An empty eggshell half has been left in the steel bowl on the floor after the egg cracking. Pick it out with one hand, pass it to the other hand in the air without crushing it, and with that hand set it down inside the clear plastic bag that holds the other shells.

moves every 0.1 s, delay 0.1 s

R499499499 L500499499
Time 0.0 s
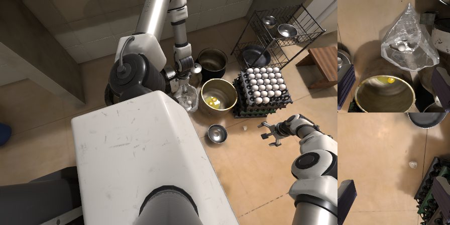C570 R632693286500600500465500594096e590591240 L517685358500600500465500594096e497559383

R499500499 L500500499
R499503499e500508499 L499503500e502504500
R499507499e500511500 L499507500e500509500
R499512499e500516500 L499512499e501514500
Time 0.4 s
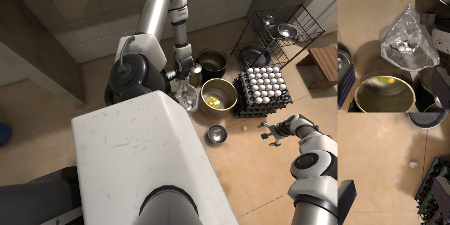C570 R632694286500600500465500594096e589591240 L517685358500600500465500594096e497559384

R499515499e500520500 L500516499e502517500
R500519499e500524499 L500519499e503521499
R500523499e499528499 L500523499e506523499
R499527499e498534498 L499527499e511526498
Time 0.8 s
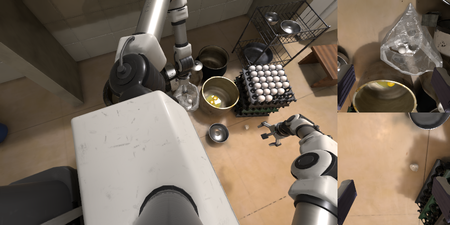C570 R632694286500600500465500594096e590591240 L517685358500600500465500594096e498559383

R499525499e498531498 L500525500e510524498
R500521499e499526499 L500521500e505521499
R499519499e500524499 L499520499e502521500
R499520499e499524500 L499520499e502522500
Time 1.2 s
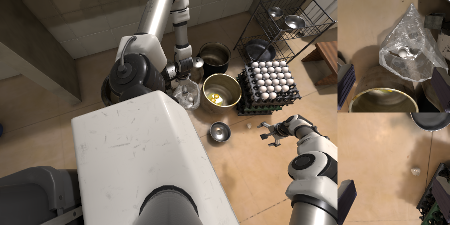C570 R632695286500600500465500594096e589593240 L517687358500600500465500594096e500560383

R499521499e499525499 L500520499e503522499
R499522499e499527499 L500521500e504522499
R499520499e499525499 L500521500e503522500
R499518499e500522500 L499519500e500521500
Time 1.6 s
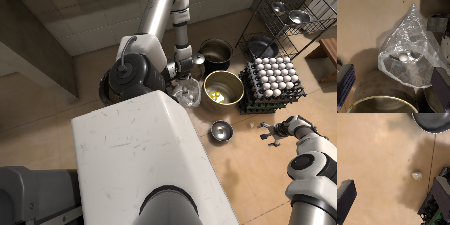C570 R632695286500600500465500594096e589594240 L517687358500600500465500594096e500560383

R499518499e500522500 L499518499e500521500
R499519500e500523500 L500518499e501520500
R500520500e499525499 L500520500e503522499
R500520499e500525499 L500521500e503522499
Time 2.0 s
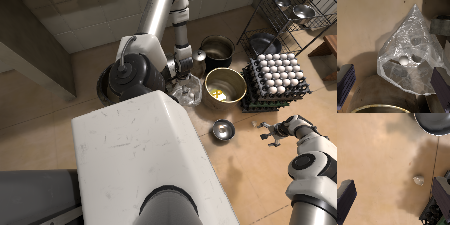C570 R632695286500600500465500594096e589593240 L517686358500600500465500594096e500559383

R500521499e500525499 L500521499e504522499
R499522499e499526499 L500522499e504523499
R499521499e500524500 L499521500e500523500
R499520499e500523500 L499520500e500522500
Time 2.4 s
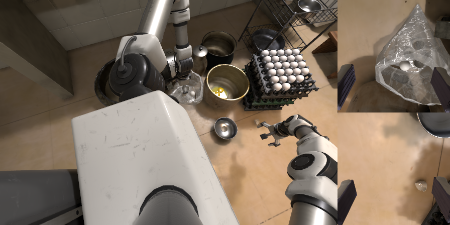C570 R632695286500600500465500594096e589593240 L517687358500600500465500594096e500559383

R499520499e499525499 L500520499e502522500
R499521500e499525499 L500521499e503522499
R500521500e499526499 L500521500e503523499
R500520499e500524499 L499520500e501522500
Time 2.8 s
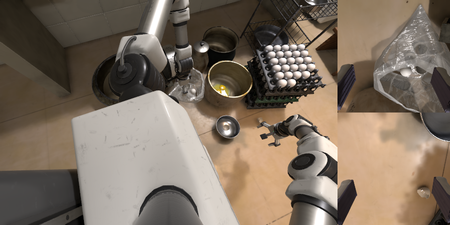C570 R632695286500600500465500594096e589593240 L517687358500600500465500594096e500559383

R499520499e500524499 L499520500e502522500
R499519499e500523500 L500520500e502521500
R499520499e500524500 L500520500e502522500
R500520499e500523499 L500519500e501521500
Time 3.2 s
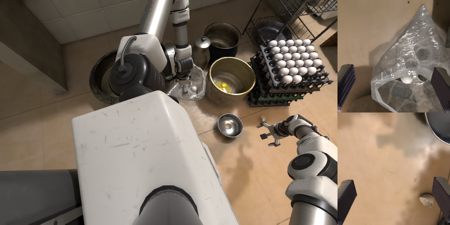C570 R632695286500600500465500594096e589593240 L517687358500600500465500594096e500559383

R500519500e500523500 L500519500e501521500
R500517500e500520501 L500517500e497521500
R499513500e501514501 L500514499e492518501
R499509499e501510501 L500509499e495513501
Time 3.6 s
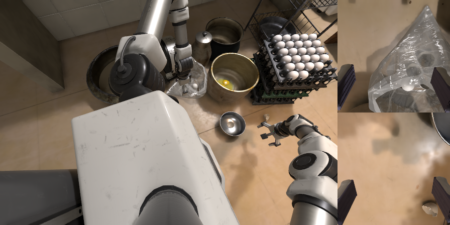C570 R632694286500600500465500594096e590591240 L517685358500600500465500594096e498559384

R500505499 L500505500
hold
L499499500
hold
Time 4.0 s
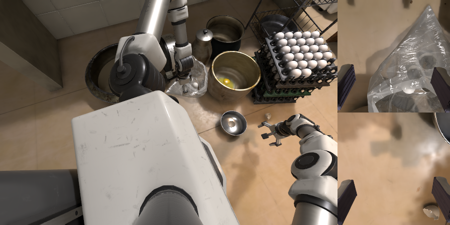C570 R633693286500600500465500594096e590591240 L517685358500600500465500594096e497559384

hold
R499499500
R498499500501501501464
R495498500501504502500
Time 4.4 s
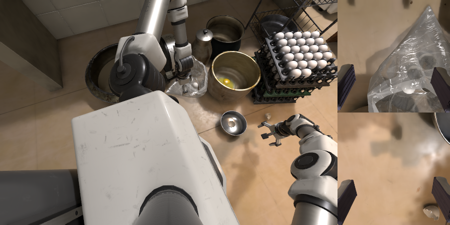C570 R632693286499600500465500594094e590591240 L517685358500600500465500594096e497559384

R492498501501507504500
R488498502502511506500
R486498502503514508500
R484497503504515509500
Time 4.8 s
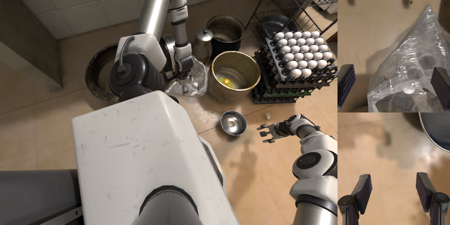C570 R628693287492600503479495598060e590589240 L517685358500600500465500594096e497559384

R483496504504516509500
R483497503504516509500
R483497503504516509500
R483497503503516510500
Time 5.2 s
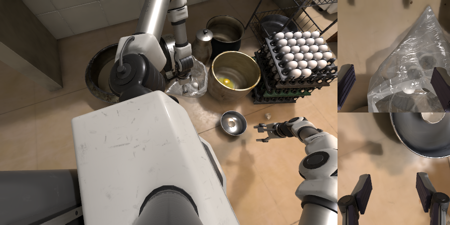C570 R621692288481597512504488599060e591585241 L517685358500600500465500594096e497559384

R483497503503516510500
R484497503504516509500
R484497503504516509500
R483497503504516509500
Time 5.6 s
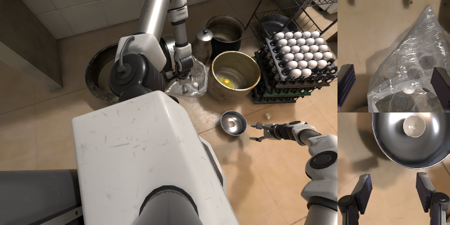C570 R614691290472593522529486595060e592582241 L517685358500600500465500594096e497559384

R484497504504516509500
R485498504504516510500 L500499500
R486501504504516510500
R487503505503516509500
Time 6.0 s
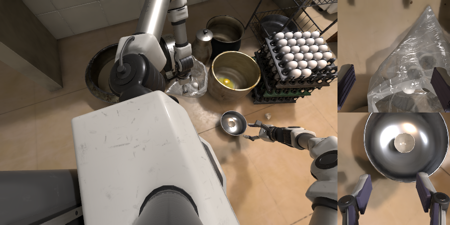C570 R608691292467588534552487585060e592580240 L517685358500600500465500594096e498559384

R489504506503516509500
R491506506504515509500
R493509507504516509500
R494511508504516509500
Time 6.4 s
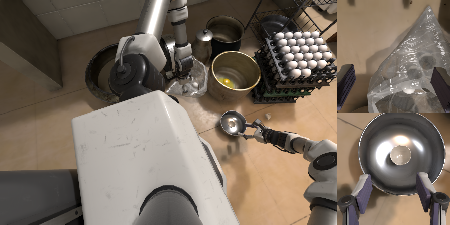C570 R604694295465581546571491570060e593583239 L517685358500600500465500594096e498559384

R495511508504516509500
R496511507504515509500
R497510506503513507500
R497507505502509505500
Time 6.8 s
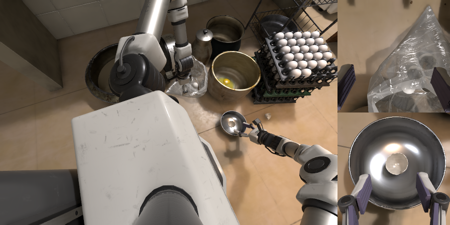C570 R602699298466575557585498552060e593591237 L517685358500600500465500594096e497559384

R499503503502506503500
hold
hold
hold
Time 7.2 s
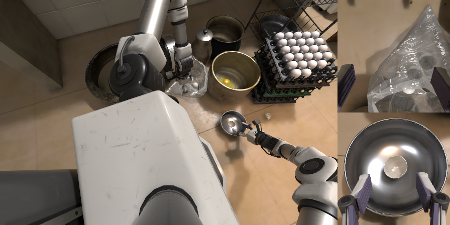C570 R602700299467573560588500548060e593592237 L517685358500600500465500594096e498559384

hold
hold
R499498500
hold
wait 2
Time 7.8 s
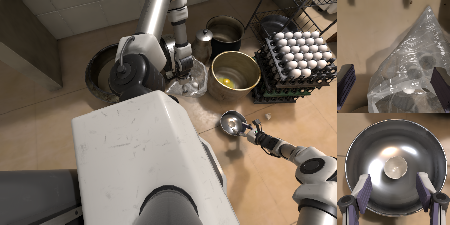C570 R602700299467573560588500548060e592592237 L517685358500600500465500594096e498559384

R497506505500500500494
R495513511
R492519516
R492520518
R492518516
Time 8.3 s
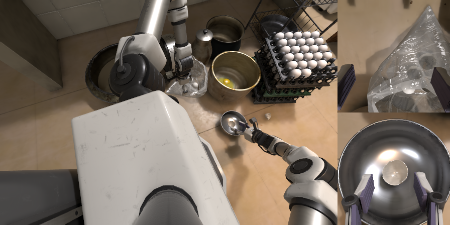C570 R599706304467573560588500548054e588603237 L517685358500600500465500594096e498559384

R494513512
R497506506
R498502502
hold
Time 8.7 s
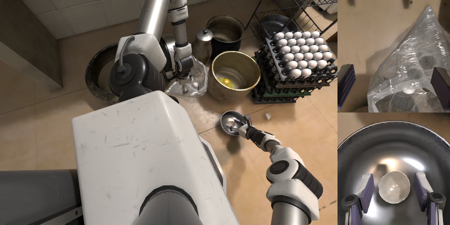C570 R597711308467573560588500548054e584610236 L517685358500600500465500594096e498559384

hold
hold
R500498500500500500488
hold
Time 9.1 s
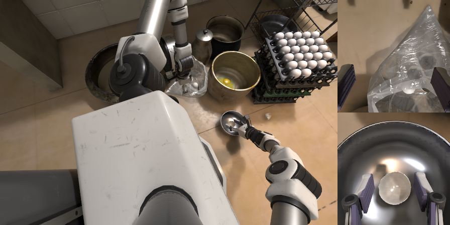C570 R597711308467573560588500548054e584610236 L517685358500600500465500594096e498559384

hold
R500499499
hold
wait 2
R503492494 L503497496501501498466
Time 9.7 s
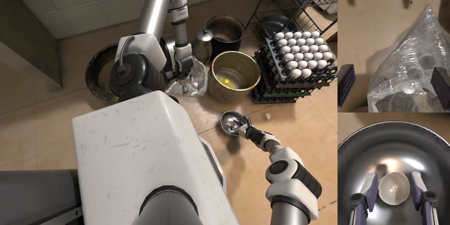C570 R597711308467573560588500548043e584610236 L517685358500600500465500594096e498559384

R506485488 L508495492501502495500
R509476483500501502500 L514491487501503491500
R508473482499502505500 L519489482501504489500
R507475486498505511500 L522487479501505487500
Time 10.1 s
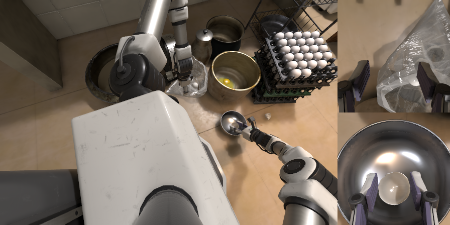C570 R601703302466572560589503546043e591597237 L522682353511599501469502595062e500558383

R504480491498507516500 L524486477502505485500
R502482493497508518500 L525485476502505484500
R501481494497507517500 L526485475501506484500
R500481496497508518500 L526486475501506484500
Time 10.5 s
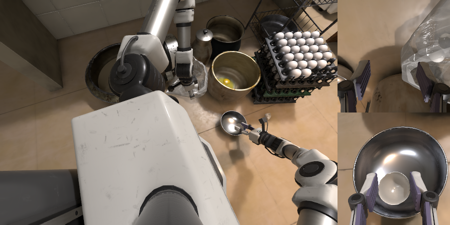C570 R602695299457566562590525536043e594594235 L532676343531595502477506597062e509557381

R498482497497508518500 L526487475501506484500
R497482498497508518500 L526487475501506484500
R495482499498508517500 L526487475501506484500
R493482500498508517500 L526488475502505484500
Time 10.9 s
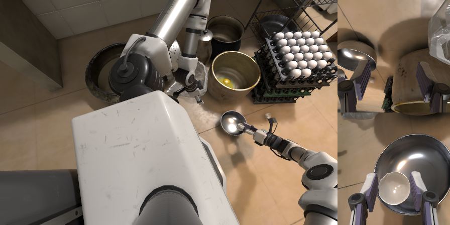C570 R601688298449556565584549524043e596592233 L543671333551586500487508599062e526558373

R492482501497508518500 L526489475502505484500
R492482502497508518500 L527490474501506484500
R493482502498508517500 L527490475501506484500
R493481502498508518500 L527491474502506484500
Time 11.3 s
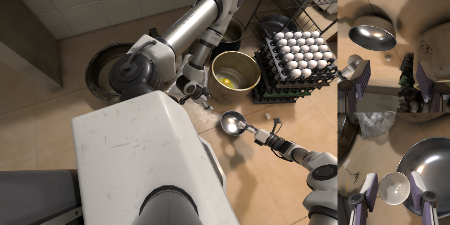C570 R598680299444546569571570511043e597589233 L554667322568573497496508600062e546564360

R492482501497508518500 L527492475502506484500
R492482501497508518500 L527492474502506484500
R492481502497508517500 L527492474502505484500
R493482502498508517500 L527492474502505484500
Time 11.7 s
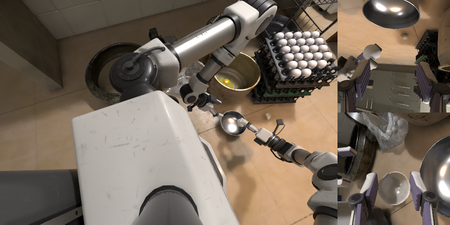C570 R595673300443534574552586500043e597585234 L565664311582557492506506600062e561571341

R493484501498507516500 L527493475502506484500
R495488501499505512500 L526497481502505485500
R497491501499503508500 L525500487502504487500
R498495500 L520502493502503490500
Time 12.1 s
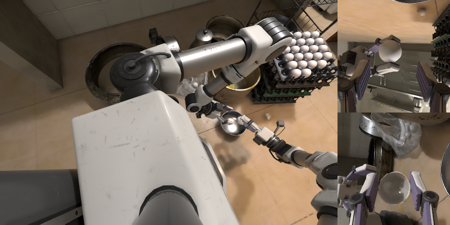C570 R593668300443526578535593494043e597583235 L576663303591540487514502599062e568577326

R499497500500501501500 L514502496502503493500
R499499500 L506502499501501496500
L502500500
hold
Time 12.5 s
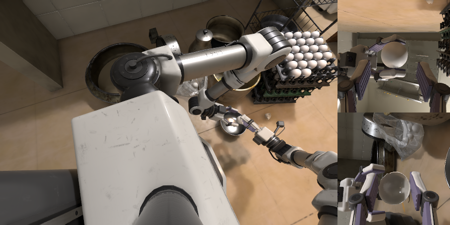C570 R592668301444525579534594494043e597583235 L580664302593534485516500599062e568579325

hold
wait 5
L507501499500500500493
L514504498
L520506497
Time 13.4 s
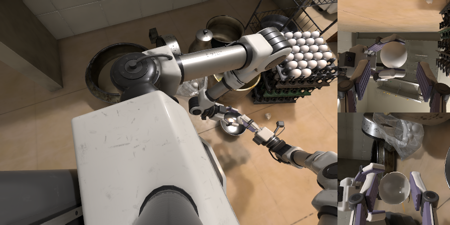C570 R592668301444525579534594494043e597583235 L582664302593534485516500599057e569578322

L522507497
R500499499 L519506497
L514505497
L507502498
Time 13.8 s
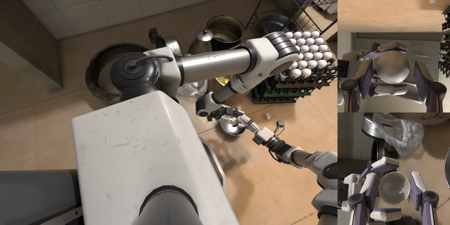C570 R592668300444525579534594494043e597583235 L590667301593534485516500599055e571578317

hold
L500499500
L500499500500500500487
hold
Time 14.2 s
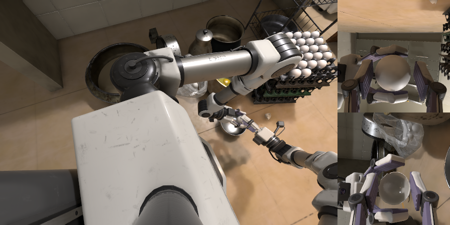C570 R592668300444525579534594494043e597583235 L591668300593534485516500599055e571577317

hold
hold
hold
hold
hold
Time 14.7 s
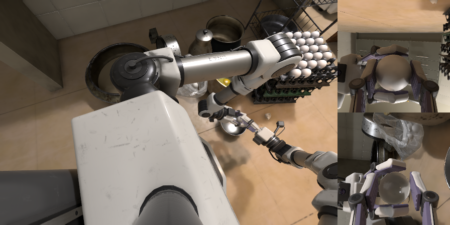C570 R592668300444525579534594494043e597583235 L591668300593534485516500599042e571577317

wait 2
L499500500500500500503
hold
L500499500500500500497
hold
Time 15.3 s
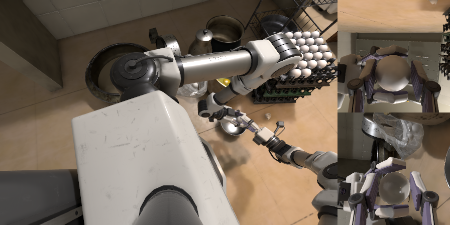C570 R592668300444525579534594494043e597583235 L591668300593534485516500599043e571578317

hold
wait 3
R499499500500500500521
hold
hold
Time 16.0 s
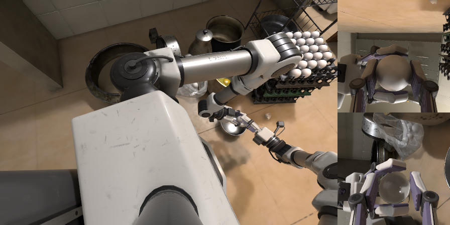C570 R592668300444525579534594494049e597583235 L591668301593534485516500599042e571577317

hold
hold
hold
R502498496
R507497491
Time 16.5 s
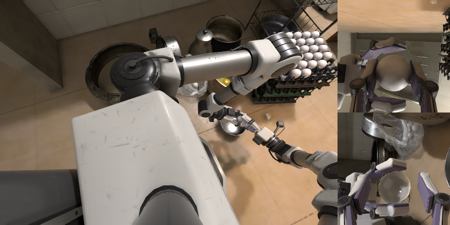C570 R592668300444525579534594494064e597583235 L591668301593534485516500599042e571577317

R513494482 L496498500501500502500
R518491473 L489496501502500504500
R522487466 L483494508503499508500
R523486462 L480493518503497513500
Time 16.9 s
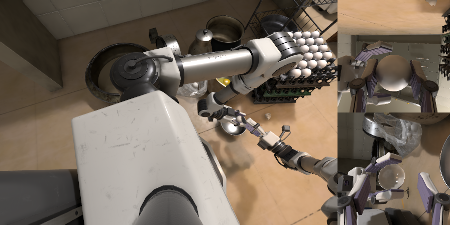C570 R598665292444525579534594494064e602579228 L588667301591538486516499599042e571574319

R522486461 L479493528504496516500
R519487463 L480494536504497517500
R516488469 L480495540505497519500
R511491478 L481495541505496519500
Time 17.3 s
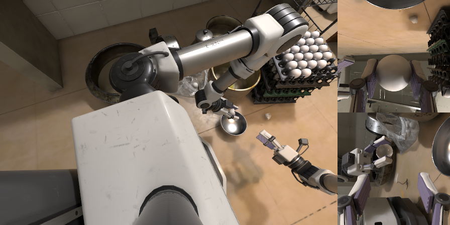C570 R607660276444525579534594494064e609573218 L580665314581558493511497599042e563560335

R507495486 L481495541505496519500
L480497540504496519500
R500499499 L479499540505496519500
L478502540505496519500
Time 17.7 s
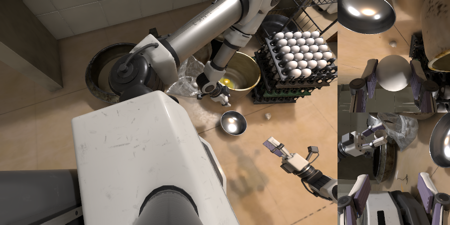C570 R610658271444525579534594494064e610572215 L572664330563578501508493599042e548545352

L478504539505496519500
L478505539505496519500
L478507538505496520500
L477510537505496520500
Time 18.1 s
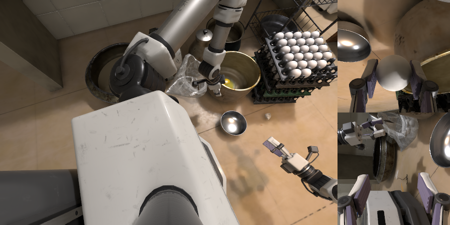C570 R610658271444525579534594494064e610572215 L563666347541591509505488599042e535540362

L477511537505496519500
L476511537506496519500
L477512537506496519500
L478514535506496519500
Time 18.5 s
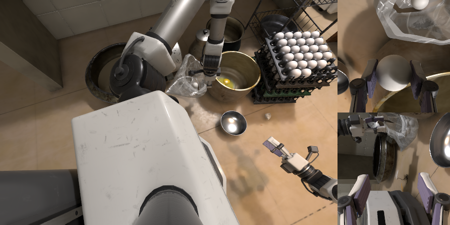C570 R610658271444525579534594494064e610572215 L553671362515597517505482598042e530542367

L481519531504497516500
L485527525503498511500
L489534520502499506500
L493540515502499503500
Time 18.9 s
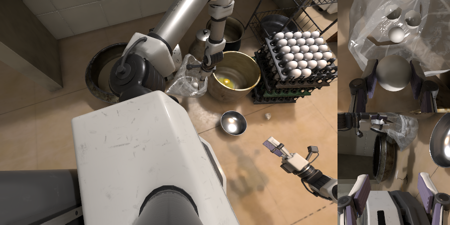C570 R610658271444526579534594494064e610572215 L546681374495598521505479598042e534552367

L496542512
L497542510
L497536509
L498528507
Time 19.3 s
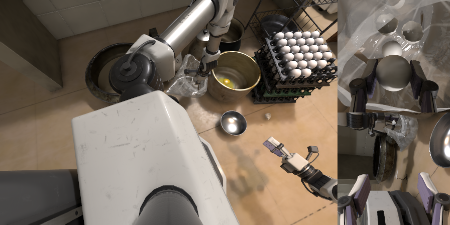C570 R610658271444526579534594494064e610572215 L544698379493597522505478597042e540569365

L499519505
L499514504
L499509502
L499504501
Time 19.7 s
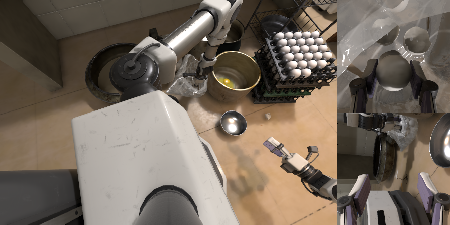C570 R610658271444526579534594494064e610572215 L543707381493597522505478597042e541576364

L500500500
hold
hold
hold
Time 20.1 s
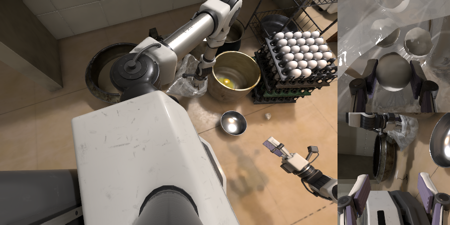C570 R610658271444525579534594494064e610572215 L543708381494597522505478597042e541576364

L500499500500500500507
hold
hold
hold
L499497499
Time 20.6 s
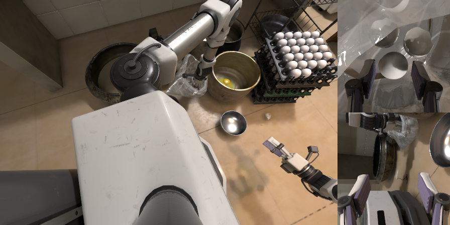C570 R610658271444525579534594494064e610572215 L544708381494597522505478597049e541576363

L500491498
L501483496
L501473494
L502465492
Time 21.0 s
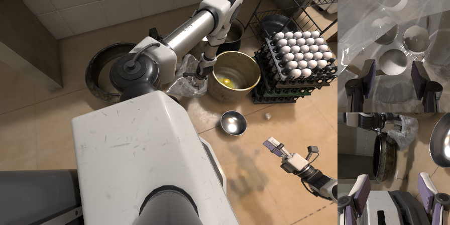C570 R610658271444525579534594494064e610572215 L544703380494597522505478597049e540570365

L502458490
L502454488
L502452484
L502455479
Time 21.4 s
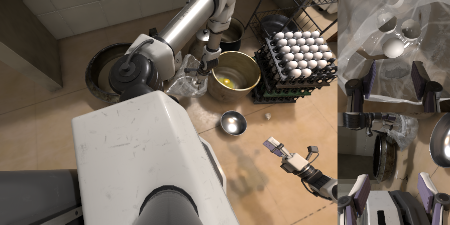C570 R610658271444525579534594494064e610572215 L545685376494597523505478597049e535552367

L502460474
L501468472
L500477476
L500485484
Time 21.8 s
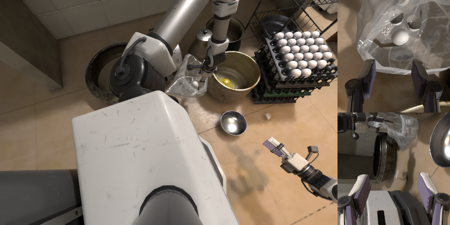C570 R610658271444525579534594494064e610573215 L546670366494597523505478597049e534540363

L500492491
hold
hold
hold
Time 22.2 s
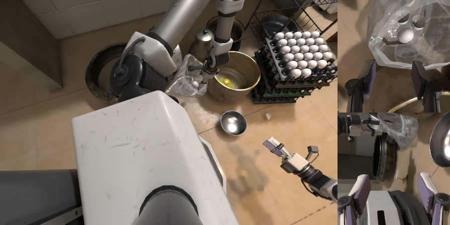C570 R610658271444525579534594494064e610572215 L546667362494597522505478597049e535538362

hold
hold
hold
hold
